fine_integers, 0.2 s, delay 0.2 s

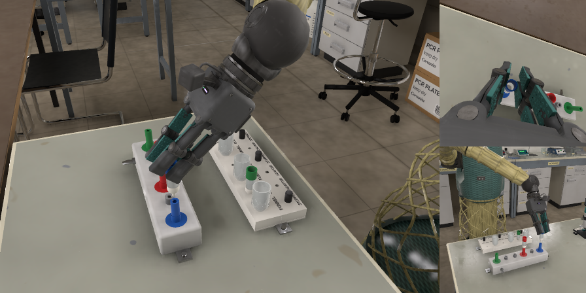R 867 260 165, 66 15 -74, 23 -97 1, 18. Camera 843 707 497, -9 -82 -57, -99 11 1
86747,26037,16513,-28457,-3448,-11007,1828

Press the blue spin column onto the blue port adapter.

86723,26077,16079,-28434,-3459,-11030,42
